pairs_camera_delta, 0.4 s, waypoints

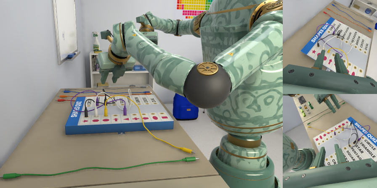R 5 -167 1031, -14 86 -49, -98 -5 19, 30. L -112 -50 821, -33 53 78, 88 -12 45, 30. Base. Camera 359, 1 -97 -26

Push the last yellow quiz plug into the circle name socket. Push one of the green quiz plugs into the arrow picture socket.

R: position x=+0 y=+0 z=-2 rotation rx=+0.2 ry=+0.0 rz=+0.0 | L: position x=+0 y=+1 z=-2 rotation rx=+0.2 ry=+0.0 rz=+0.0 | base forward=+0 left=+26 turn_left=-0.1
